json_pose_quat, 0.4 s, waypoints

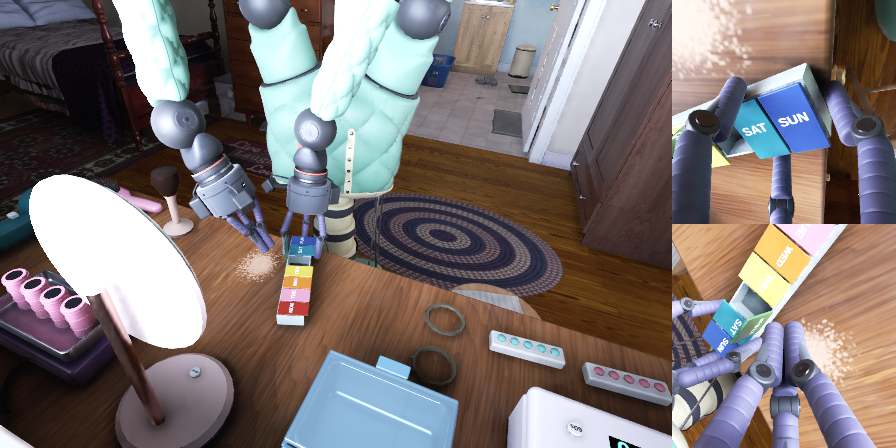R 501 -69 843, 5 50 -86, 96 -25 -10, 2. L 421 -18 777, 20 -7 -98, -97 -11 -20, 60. Camera 999 110 1274, -80 -8 -59, -13 99 4
{"right": {"position": [0.501, -0.069, 0.843], "rotation": [0.194, -0.772, -0.580, -0.176], "gripper": 0.002}, "left": {"position": [0.421, -0.018, 0.777], "rotation": [0.044, -0.740, 0.664, -0.098], "gripper": 0.060}}

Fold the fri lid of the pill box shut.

{"right": {"position": [0.481, -0.022, 0.837], "rotation": [0.259, -0.761, -0.574, -0.156], "gripper": 0.000}, "left": {"position": [0.422, -0.018, 0.777], "rotation": [0.046, -0.740, 0.664, -0.100], "gripper": 0.056}}
